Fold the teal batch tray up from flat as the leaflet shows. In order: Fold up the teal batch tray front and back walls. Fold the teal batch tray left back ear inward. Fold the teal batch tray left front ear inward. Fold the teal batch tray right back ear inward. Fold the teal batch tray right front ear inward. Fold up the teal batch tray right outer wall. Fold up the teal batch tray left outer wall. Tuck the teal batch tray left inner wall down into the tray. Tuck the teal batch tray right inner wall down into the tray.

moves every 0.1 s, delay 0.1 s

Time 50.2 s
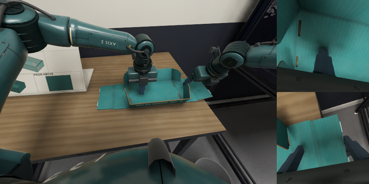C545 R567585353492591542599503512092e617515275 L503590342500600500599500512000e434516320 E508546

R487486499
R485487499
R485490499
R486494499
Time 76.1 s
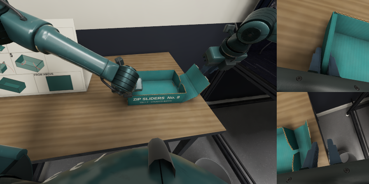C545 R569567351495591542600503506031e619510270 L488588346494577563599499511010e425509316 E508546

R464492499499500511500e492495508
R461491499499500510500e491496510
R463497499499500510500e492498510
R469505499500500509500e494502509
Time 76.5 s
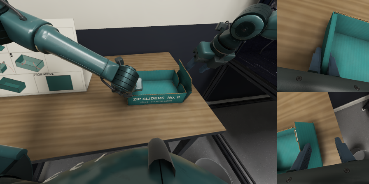C545 R553564350482589541598517506055e615508274 L488588346494577563599499511010e425509316 E508546

R473511499500500508500
R479517499499500505500
R483520499499499503500
R488520500500499502500
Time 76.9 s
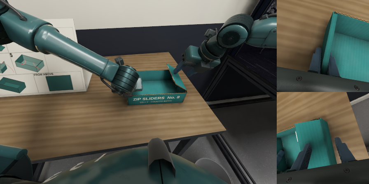C545 R545569349475588541597525505055e614510277 L487588346494577563599499511010e425509316 E508546

R492520500
R496519500500500499500
R499519500500500497500
R502516500500500491500
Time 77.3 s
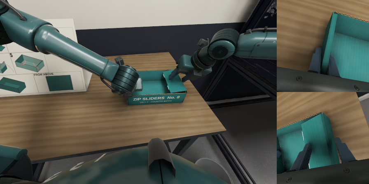C545 R542576349475588541597525506055e612513280 L488588346494577563599499511010e425509316 E508546

R505514501500500486500e485490511
R507512501500500483500e482487512
R509512502501500484500e483490511
R506509501501500490500
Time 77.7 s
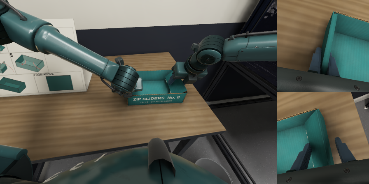C545 R544582349494591542600504506055e606510285 L488588346494577563599499511010e425509316 E508546

R502504501500500496500
hold
hold
R500501509505500500460
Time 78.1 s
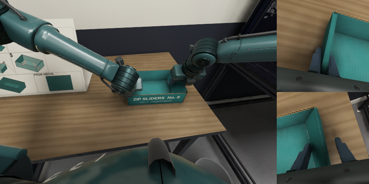C545 R545583349497591542600500506055e604509285 L488588346494577563599499511010e425509316 E508546

R500502516510500500460
R501503514512500500460
R501503507512500501462
R502502503511500501500
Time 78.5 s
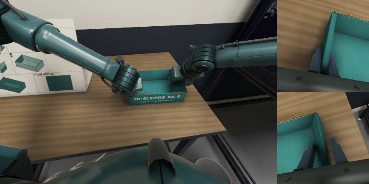C545 R544583353496584553600500507032e604510286 L488588347493578563599499512010e425509316 E508546

R504501502510501500500
R503500502508501500500
R500500501506501500500e501500499
R500500501
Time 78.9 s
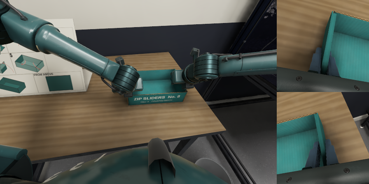C545 R544583354494577564600501507013e608512284 L488588347494578563599499511009e425509316 E508546

hold
hold
hold
R500504501501501499504
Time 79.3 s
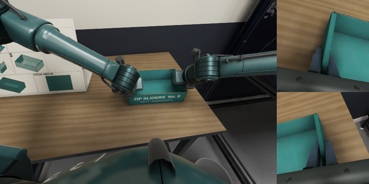C545 R545583354495576564600501507012e607512284 L488588347494578563599499511009e425509316 E508546

R500508501
R500512501
R500515501
R500519500
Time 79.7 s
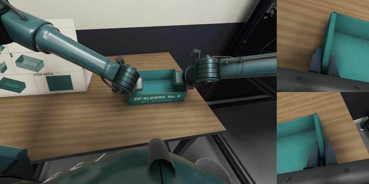C545 R545583354495575566600501507011e608513284 L488588347494578563599499511009e425509316 E508546

R500520500
R499520500498501499507
R499519500499501499507
R499518500
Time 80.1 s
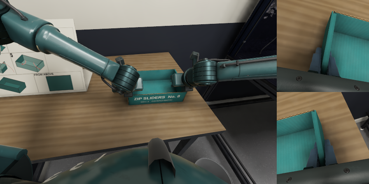C545 R545586354496576565600500506010e607514285 L488588347494578563599499511009e425509317 E508546

hold
R499515501501500500500
hold
hold
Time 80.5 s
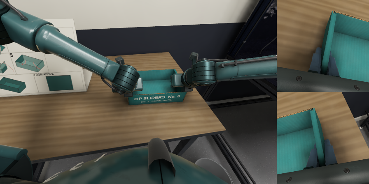C545 R545587354496577564600500506010e607514286 L488588347494578563599499511009e425509317 E508546

hold
R499509501502500500535 L499505501502499501535
R499505500 L499503501
R499502500502500500500 L500501500
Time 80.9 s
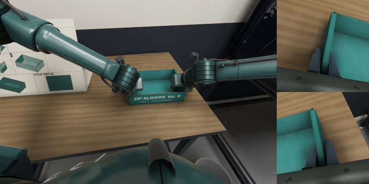C545 R545587354496577564600500506019e607514285 L488588347493578563599499512015e425509316 E508546

R500496499501500500500 L500496499
R501477494497500499500e499481493 L501478494497501500500
R502456489493501499500 L500458489492502500500
R506445484490501499500 L495447486490503499500
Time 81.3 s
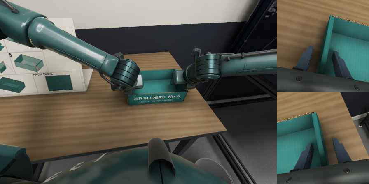C545 R545580351496579561600500506045e607511283 L488581344493580560599500511044e424507314 E508546

R511446483487500500500 L490448486489503499500e472475476
R516447483487500500500 L483449487488503500500
R518452483488500499500 L480453488488503500500
R512470488492500499500 L486470493
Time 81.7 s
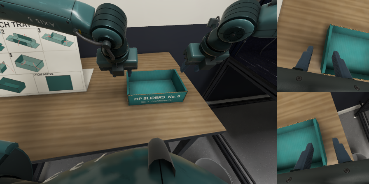C545 R551558344497588547600500506045e610500274 L483559339497589546600500507044e413497305 E508546

L495490498497500500500
hold
hold
hold
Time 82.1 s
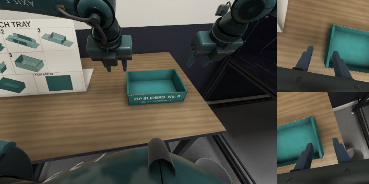C545 R553553342498591542600500506045e611498271 L481555337498591542600500506044e408496302 E508546

hold
hold
R500500499
L500500500
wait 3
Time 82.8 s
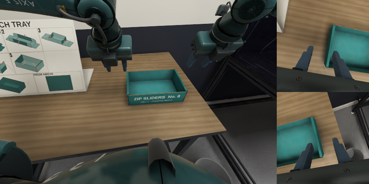C545 R553553342498591542600500506045e611498271 L481555337497591542600500506044e408496302 E508546

hold
hold
hold
hold
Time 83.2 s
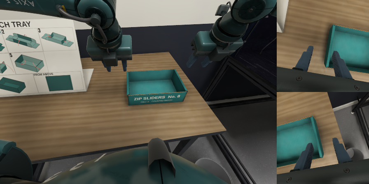C545 R553553342498591542600500506045e611498271 L481555337497591542600500506044e408496302 E508546

hold
hold
hold
hold
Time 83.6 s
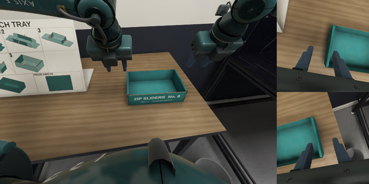C545 R553553342498591542600500506045e611498271 L481555337497591542600500506044e408496302 E508546

done
